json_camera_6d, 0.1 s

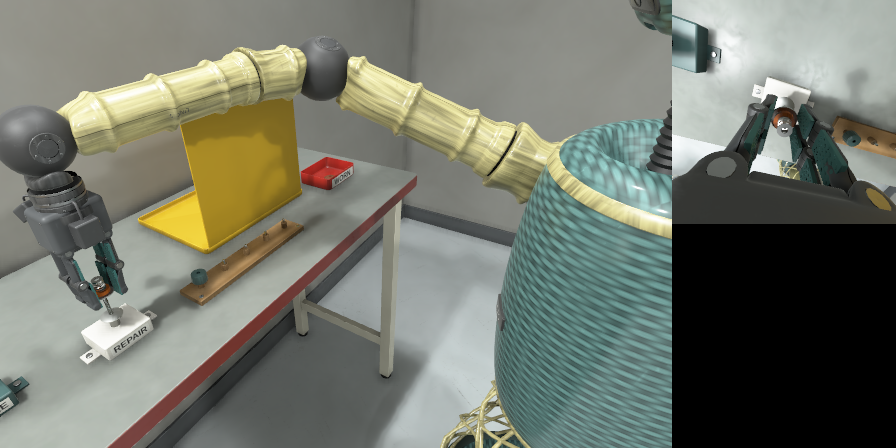R -360 95 629, 4 85 52, 54 -46 70, 29. Base. Camera 502, -4 -85 -52
{"arm": {"position": [-0.360, 0.095, 0.629], "rotation": [-0.839, -0.258, 0.480, 0.543, -0.457, 0.705], "gripper": 0.029}, "base": [0.000, 0.000, 0.000]}

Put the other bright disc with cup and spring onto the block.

{"arm": {"position": [-0.360, 0.098, 0.631], "rotation": [-0.839, -0.259, 0.479, 0.543, -0.456, 0.705], "gripper": 0.012}, "base": [0.000, 0.000, 0.000]}
